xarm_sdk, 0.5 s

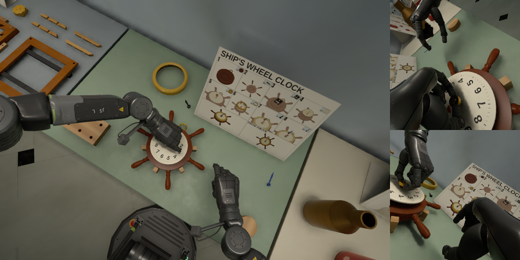R 477 -49 97, 37 32 -87, 77 42 48, 30, tips 14 16 125, 15 77 125, 6 43 74, -10 40 66, -22 39 59. L 491 147 70, 0 0 -100, 1 100 0, 8, tips 17 -31 106, 18 -62 108, 6 -45 64, -10 -42 57, -22 -42 52. Base. Camera 361 9 788, 30 11 -95, 50 -86 6
right.set_servo_cartesian([476.8, -49.1, 96.5, 150.9, -5.3, 121.7])
right.set_gripper_position(262)
right.move_thumb(14.4, 15.8, 124.6)
right.move_index(15.3, 77.3, 125.1)
right.move_middle(6.1, 43.5, 74.5)
right.move_ring(-10.0, 40.1, 66.2)
right.move_little(-21.5, 38.7, 59.2)
left.set_servo_cartesian([491.4, 146.7, 70.1, -179.9, 0.0, 179.2])
left.set_gripper_position(67)
left.move_thumb(17.4, -30.8, 106.4)
left.move_index(18.1, -62.0, 108.0)
left.move_middle(6.2, -44.6, 64.1)
left.move_ring(-9.8, -42.1, 57.4)
left.move_little(-21.7, -41.7, 52.0)
base.move(0.0, 0.0, 0.0)

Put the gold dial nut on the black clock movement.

right.set_servo_cartesian([476.7, -49.2, 96.5, 150.9, -5.2, 121.7])
right.set_gripper_position(261)
right.move_thumb(14.6, 16.0, 124.6)
right.move_index(15.3, 77.8, 125.2)
right.move_middle(6.1, 44.0, 74.8)
right.move_ring(-10.3, 40.1, 66.7)
right.move_little(-21.3, 38.6, 59.3)
left.set_servo_cartesian([491.4, 146.4, 62.0, -179.9, 0.0, 179.2])
left.set_gripper_position(0)
left.move_thumb(17.2, -32.1, 104.7)
left.move_index(18.9, -57.3, 106.2)
left.move_ring(-9.9, -41.5, 58.0)
left.move_little(-21.4, -41.7, 52.0)
base.move(-0.1, 0.1, 0.0)
